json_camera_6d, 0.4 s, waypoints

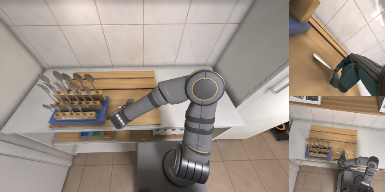R -75 73 660, 8 42 90, 19 -90 40, 0, tips 15 29 90, 16 44 92, 6 37 56. Base. Head -2 53. Camera 595, 0 -60 -80
{"arm": {"position": [-0.075, 0.073, 0.660], "rotation": [-0.979, -0.141, 0.148, 0.189, -0.896, 0.401], "gripper": 0.000, "thumb": [0.015, 0.029, 0.090], "index": [0.016, 0.044, 0.092], "middle": [0.006, 0.037, 0.056]}, "base": [0.000, 0.000, 0.000], "head": [-0.034, 0.927]}

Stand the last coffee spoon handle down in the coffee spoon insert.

{"arm": {"position": [-0.123, 0.038, 0.598], "rotation": [-0.998, 0.052, 0.030, -0.044, -0.973, 0.228], "gripper": 0.000, "thumb": [0.015, 0.033, 0.089], "index": [0.017, 0.040, 0.090], "middle": [0.006, 0.038, 0.055]}, "base": [0.000, 0.000, 0.000], "head": [-0.034, 0.927]}
